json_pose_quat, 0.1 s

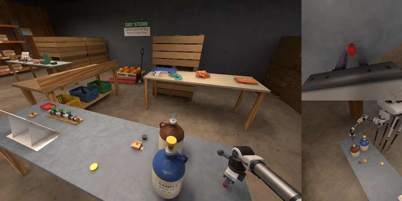R 723 -237 47, 1 -1 -100, 86 -50 1, 29. Base. Camera 255 33 727, 82 32 -47, 36 -93 0
{"arm": {"position": [0.723, -0.237, 0.047], "rotation": [0.007, 0.867, 0.498, -0.001], "gripper": 0.029}, "base": [0.000, 0.000, 0.000]}

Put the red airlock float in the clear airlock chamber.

{"arm": {"position": [0.724, -0.237, 0.047], "gripper": 0.000}}
